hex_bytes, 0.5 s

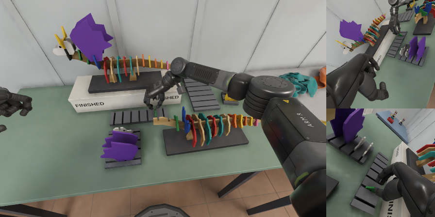R -37 525 471, -5 100 -2, -99 -6 -12, 13, tips 15 32 125, 24 61 126, 6 61 125, -10 40 66, -21 39 60. L -372 314 223, 0 100 0, -45 0 -89, 22, tips 17 -21 106, 17 -72 108, 6 -44 74, -10 -40 66, -21 -39 59. Base. Head -8 47. Camera 1399, 0 75 66, 100 -1 0

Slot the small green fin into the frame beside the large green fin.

7FB8038477F77F87F1DD18008008008008008008008008008008008008008008008047FE7FF800800800C57800800800800800800800800800800800800800800800800800800800800
